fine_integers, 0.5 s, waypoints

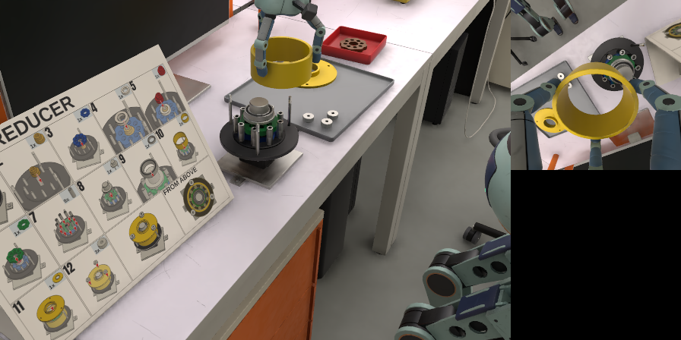R 450 113 207, 1 -1 -100, 87 49 0, 107, tips 0 -63 147, 54 31 147, -52 30 147. Base. Camera -3 918 657, 42 -67 -61, -85 -53 0
44975,11311,20651,15851,27014,-95,10740,0,-6307,14668,5360,3060,14655,-5240,2987,14666,0,0,0

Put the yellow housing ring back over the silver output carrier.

45770,17682,16297,15868,27061,21,9255,0,-4972,14736,3301,2009,14560,-3239,1959,14604,-6,1,0
